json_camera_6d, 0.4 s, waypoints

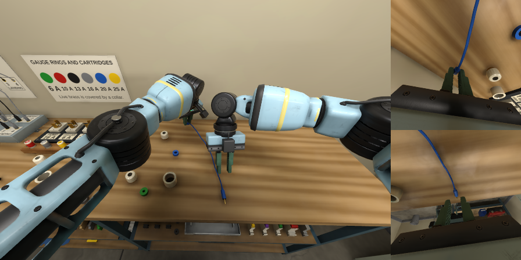R 94 127 439, 3 97 25, 100 -5 7, 23. L -40 -40 651, -13 57 81, -86 35 -38, 12. Base. Head 0 42. Camera 471, 0 -74 -67
{"right": {"position": [0.094, 0.127, 0.439], "rotation": [-0.078, -0.247, 0.966, 0.996, -0.049, 0.068], "gripper": 0.023}, "left": {"position": [-0.040, -0.040, 0.651], "rotation": [0.498, 0.746, -0.441, -0.857, 0.346, -0.382], "gripper": 0.012}, "base": [0.000, 0.000, 0.000], "head": [0.001, 0.732]}

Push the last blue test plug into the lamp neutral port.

{"right": {"position": [0.095, 0.125, 0.436], "rotation": [-0.047, 0.011, 0.999, 0.998, -0.046, 0.047], "gripper": 0.023}, "left": {"position": [-0.040, -0.040, 0.651], "rotation": [0.498, 0.746, -0.442, -0.857, 0.346, -0.382], "gripper": 0.000}, "base": [0.000, 0.000, 0.000], "head": [0.000, 0.732]}
